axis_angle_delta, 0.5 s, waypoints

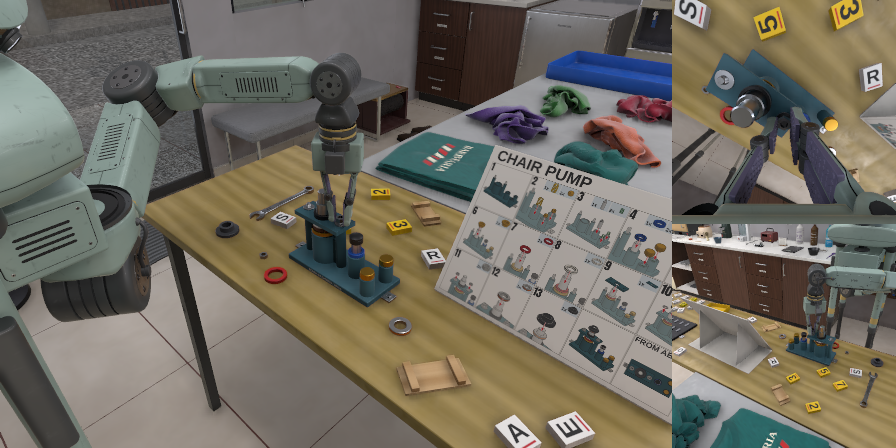R 635 -50 139, 0 -1 -100, 60 -80 1, 15. Base. Camera 107 -588 598, 58 61 -54, 71 -70 -2

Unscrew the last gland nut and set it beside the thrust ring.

position: 0.1 0.1 0.0; rotation: 0.01 0.00 1.00 50.7; gripper: 3.0
base: 0.0 0.1 0.0
